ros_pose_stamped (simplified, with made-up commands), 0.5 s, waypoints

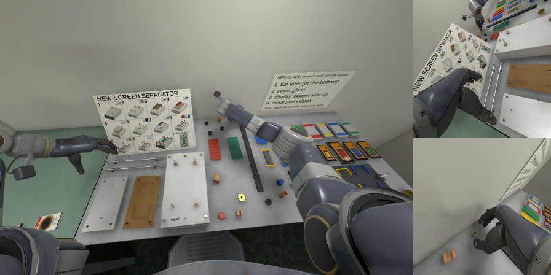R 706 -230 43, 29 1 -96, 41 -90 11, 39, tips 15 20 124, 24 74 126, 6 74 125, -10 40 66, -22 39 59. L 391 360 173, 0 0 -100, -64 77 0, 96, tips 15 12 123, 21 -106 124, 4 -106 125, -13 -107 122, -28 -104 102. Base. Head -6 52. Camera 109 -6 622, 62 -6 -79, -10 -99 0
right_pose: {position: {x: 0.7057, y: -0.2302, z: 0.0426}, orientation: {x: 0.965, y: 0.218, z: 0.143, w: 0.026}}
right_gripper: {position: 0.0389}
right_thumb: {thumb_x: 0.0150, thumb_y: 0.0198, thumb_z: 0.1243}
right_index: {index_x: 0.0240, index_y: 0.0735, index_z: 0.1255}
right_middle: {middle_x: 0.0062, middle_y: 0.0739, middle_z: 0.1251}
right_ring: {ring_x: -0.0098, ring_y: 0.0404, ring_z: 0.0664}
right_little: {little_x: -0.0216, little_y: 0.0388, little_z: 0.0593}
left_pose: {position: {x: 0.3912, y: 0.3598, z: 0.1729}, orientation: {x: 0.341, y: -0.940, z: -0.001, w: 0.000}}
left_gripper: {position: 0.0960}
left_thumb: {thumb_x: 0.0151, thumb_y: 0.0120, thumb_z: 0.1231}
left_index: {index_x: 0.0211, index_y: -0.1057, index_z: 0.1242}
left_middle: {middle_x: 0.0040, middle_y: -0.1062, middle_z: 0.1253}
left_ring: {ring_x: -0.0125, ring_y: -0.1069, ring_z: 0.1215}
left_little: {little_x: -0.0281, little_y: -0.1044, little_z: 0.1022}
base: {forward: 0.0000, left: 0.0000, turn_left: 0.000}
head: {pan: -0.101, tilt: 0.900}

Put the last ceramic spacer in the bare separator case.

right_pose: {position: {x: 0.7115, y: -0.2299, z: 0.0201}, orientation: {x: 0.965, y: 0.218, z: 0.143, w: 0.026}}
right_gripper: {position: 0.0260}
right_thumb: {thumb_x: 0.0151, thumb_y: 0.0272, thumb_z: 0.1234}
right_index: {index_x: 0.0230, index_y: 0.0666, index_z: 0.1246}
right_middle: {middle_x: 0.0062, middle_y: 0.0687, middle_z: 0.1242}
right_ring: {ring_x: -0.0099, ring_y: 0.0404, ring_z: 0.0654}
right_little: {little_x: -0.0214, little_y: 0.0387, little_z: 0.0593}
left_pose: {position: {x: 0.3912, y: 0.3598, z: 0.1728}, orientation: {x: 0.341, y: -0.940, z: -0.001, w: 0.000}}
base: {forward: -0.0001, left: 0.0000, turn_left: 0.000}
